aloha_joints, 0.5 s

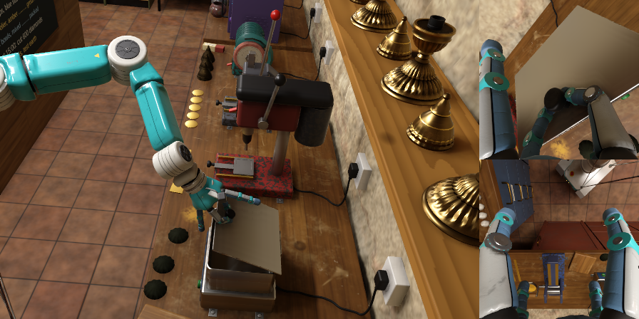R joints 100 23 -64 81 100 -101 -9, 419 15 1291, 0 0 -100, 0 100 0, 126, tips 0 -73 123, 72 0 123, 0 72 123, -72 0 123. L joints 61 88 -81 95 -129 56 -3, 508 608 1111, 45 46 -77, 71 -70 0, 5, tips 0 10 121, 85 0 118, 0 -8 121, -84 0 118. Torso joints 635. Camera 1038 58 1907, -53 57 -63, 68 73 8
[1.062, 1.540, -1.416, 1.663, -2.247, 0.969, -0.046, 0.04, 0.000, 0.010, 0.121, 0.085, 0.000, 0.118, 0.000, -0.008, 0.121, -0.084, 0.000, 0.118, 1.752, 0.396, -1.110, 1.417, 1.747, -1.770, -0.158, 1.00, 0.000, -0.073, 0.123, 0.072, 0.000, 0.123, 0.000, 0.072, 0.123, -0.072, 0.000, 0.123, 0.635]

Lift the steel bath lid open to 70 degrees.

[1.243, 1.379, -1.339, 1.066, -1.676, 1.155, -0.764, 0.00, 0.000, -0.002, 0.114, 0.081, 0.000, 0.120, 0.000, 0.009, 0.111, -0.085, 0.000, 0.117, 1.750, 0.400, -1.109, 1.424, 1.747, -1.770, -0.156, 1.00, 0.000, -0.073, 0.123, 0.072, 0.000, 0.123, 0.000, 0.072, 0.123, -0.072, 0.000, 0.123, 0.635]
